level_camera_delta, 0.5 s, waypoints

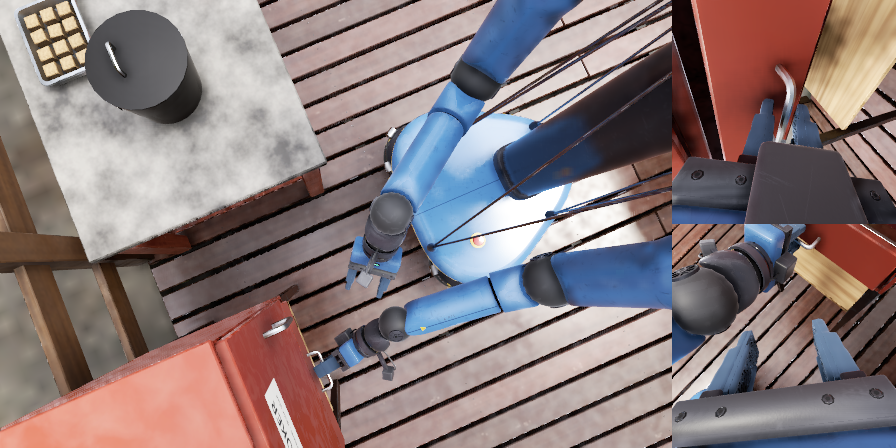R 61 928 -64, -16 77 -62, -97 0 26, 58. L -30 1044 -265, -71 46 -53, 43 88 19, 23. Camera 1030, 0 100 7, 100 0 0

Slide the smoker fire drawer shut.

R500500500500500500500 L533480518500500500509
